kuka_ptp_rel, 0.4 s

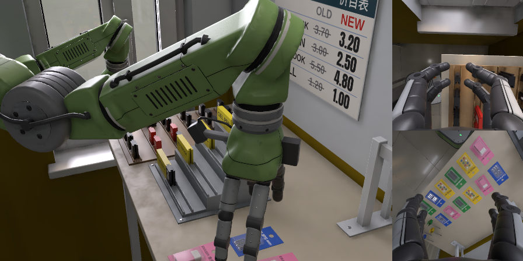R joints 49 -23 87 54 106 163 23, 337 -491 1052, 0 0 -100, 83 56 0, 126, tips 18 -74 147, 18 74 147, -18 74 147, -18 -74 147. L joints -2 -20 50 76 117 128 -61, 458 256 912, 6 28 -96, 98 -22 0, 29, tips 19 23 147, 18 -23 147, -18 -22 147, -18 22 146. Torso joints 803. Base. Camera 30 -833 1429, 48 75 -46, 84 -55 -2

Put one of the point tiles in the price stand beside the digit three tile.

L: PTP_REL {A1 -0.04, A2 0.42, A3 -2.28, A4 0.45, A5 1.85, A6 -2.87, A7 2.36}
L: GRIP(17.6)
L: SET_thumb({thumb_x 0.0, thumb_y -7.0, thumb_z -2.5})
L: SET_index({index_x 0.0, index_y 10.2, index_z -3.5})
L: SET_middle({middle_x 0.0, middle_y 8.6, middle_z -3.0})
L: SET_ring({ring_x 0.0, ring_y -8.0, ring_z -3.1})
